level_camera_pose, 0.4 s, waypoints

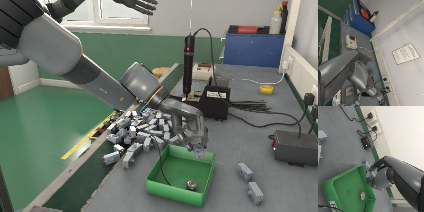R 85 350 559, 19 88 -44, 98 -17 7, 2, tips 18 42 123, 26 78 125, 6 44 75, -13 40 67. L -54 0 1088, 77 18 -62, -52 -39 -76, 96, tips 17 13 122, 29 -106 123, 6 -107 125, -18 -107 121. Camera 431, 0 39 92, 100 0 0
R521587390519588456598483507002t500500500i500500500m500500500r500500500 L487500522577518438448461424096t500500500i500500500m500500500r500500500

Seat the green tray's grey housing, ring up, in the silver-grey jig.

R511581423538581455589481542001t500504499i499496500
